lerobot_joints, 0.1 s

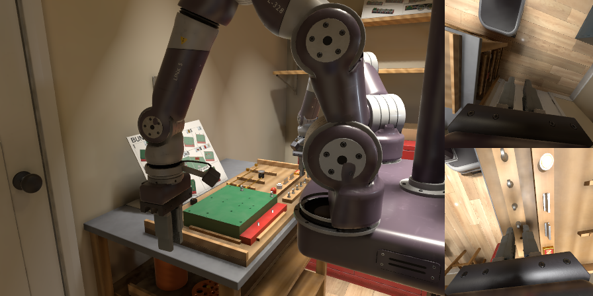R joints 51 46 21 81 0 32 40, 344 -536 71, 0 0 -100, 100 -1 0, 20. L joints 17 10 26 120 0 25 -11, 339 273 179, -1 0 -100, -11 99 0, 20. Torso joints 764. Base. Camera -47 684 494, 52 -82 -24, -84 -54 -3
{"right_j1.pos": 50.7, "right_j2.pos": 46.2, "right_j3.pos": 21.1, "right_j4.pos": 80.8, "right_j5.pos": -0.2, "right_j6.pos": 31.9, "right_j7.pos": 39.9, "right_grip.pos": 21, "left_j1.pos": 17.0, "left_j2.pos": 9.6, "left_j3.pos": 25.8, "left_j4.pos": 119.7, "left_j5.pos": -0.2, "left_j6.pos": 25.1, "left_j7.pos": -10.6, "left_grip.pos": 22, "t1.pos": 764.4, "forward.pos": 0.0, "left.pos": 0.0, "turn_left.pos": 0.0}

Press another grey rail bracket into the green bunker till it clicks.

{"right_j1.pos": 50.7, "right_j2.pos": 47.8, "right_j3.pos": 21.4, "right_j4.pos": 79.9, "right_j5.pos": -0.2, "right_j6.pos": 30.9, "right_j7.pos": 39.9, "right_grip.pos": 21, "left_j1.pos": 17.0, "left_j2.pos": 9.6, "left_j3.pos": 25.8, "left_j4.pos": 119.7, "left_j5.pos": -0.2, "left_j6.pos": 25.1, "left_j7.pos": -10.6, "left_grip.pos": 22, "t1.pos": 764.3, "forward.pos": 0.0, "left.pos": 0.1, "turn_left.pos": 0.0}
